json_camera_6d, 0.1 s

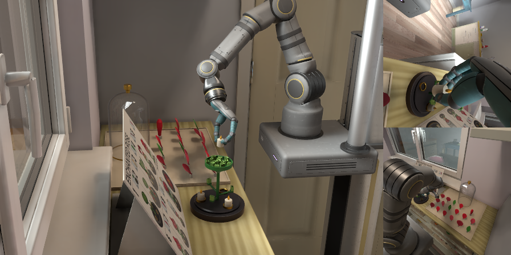R 87 36 1428, -29 96 -3, 77 22 -59, 14, tips 12 25 104, 18 51 106, 4 52 105. Base. Camera 711, 1 -93 -37
{"arm": {"position": [0.087, 0.036, 1.428], "rotation": [0.564, 0.191, 0.803, 0.774, 0.217, -0.595], "gripper": 0.014, "thumb": [0.012, 0.025, 0.104], "index": [0.018, 0.051, 0.106], "middle": [0.004, 0.052, 0.105]}, "base": [0.000, 0.000, 0.000]}

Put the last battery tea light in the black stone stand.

{"arm": {"position": [0.104, 0.096, 1.388], "rotation": [0.496, 0.166, 0.853, 0.836, 0.176, -0.520], "gripper": 0.000, "thumb": [0.015, 0.036, 0.101], "index": [0.017, 0.043, 0.103], "middle": [0.004, 0.049, 0.103]}, "base": [0.000, 0.000, 0.000]}
